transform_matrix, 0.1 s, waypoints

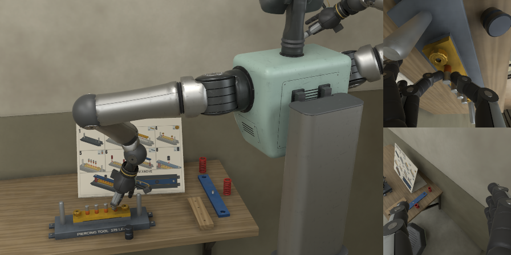R 411 -347 631, 71 33 -62, 51 -85 13, 126, tips 0 -75 145, 23 74 147, 0 74 147, -23 74 147. L 447 406 87, 28 23 -93, -71 70 -5, 9, tips 0 14 144, 23 -78 145, 0 -13 147, -23 -78 145. Base. Camera -1102 933 1106, 81 -43 -41, -47 -88 1
right matrix: 0.477 0.515 0.712 0.411 0.414 -0.847 0.335 -0.347 0.776 0.135 -0.617 0.631; gripper: 0.126; thumb: 0.000 -0.075 0.145; index: 0.023 0.074 0.147; middle: 0.000 0.074 0.147; ring: -0.023 0.074 0.147
left matrix: -0.640 -0.714 0.285 0.447 -0.678 0.699 0.228 0.406 -0.362 -0.047 -0.931 0.087; gripper: 0.009; thumb: 0.000 0.014 0.144; index: 0.023 -0.078 0.145; middle: 0.000 -0.013 0.147; ring: -0.023 -0.078 0.145
base: 0.000 0.000 0.000

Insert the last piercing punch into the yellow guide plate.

right matrix: 0.476 0.515 0.713 0.411 0.414 -0.846 0.335 -0.346 0.776 0.136 -0.616 0.631
left matrix: -0.642 -0.713 0.281 0.447 -0.676 0.700 0.230 0.406 -0.361 -0.043 -0.932 0.088; thumb: 0.000 0.015 0.144
